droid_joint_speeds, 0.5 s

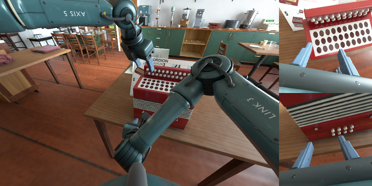R joints 98 -3 -122 120 -135 108 146, 404 -27 120, 83 -25 -50, -29 -96 -1, 60. L joints 123 17 -106 85 -70 61 25, 532 -31 337, 38 -33 -87, -67 -74 -1, 60. Torso joints 340. Base. Head -1 38. Camera 116 -2 520, 79 -1 -62, -2 -100 0

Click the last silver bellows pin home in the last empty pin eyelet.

done
